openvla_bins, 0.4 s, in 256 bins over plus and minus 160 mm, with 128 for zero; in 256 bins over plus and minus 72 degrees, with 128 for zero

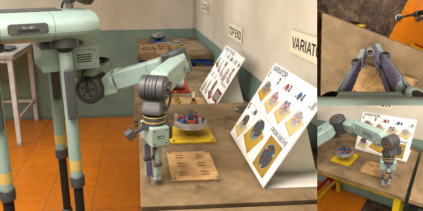R -10 188 1155, 1 95 30, -40 -27 88, 20. Base. Camera 555, -1 -96 -30

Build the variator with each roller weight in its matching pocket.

128 123 126 128 128 128 34 128 128 128
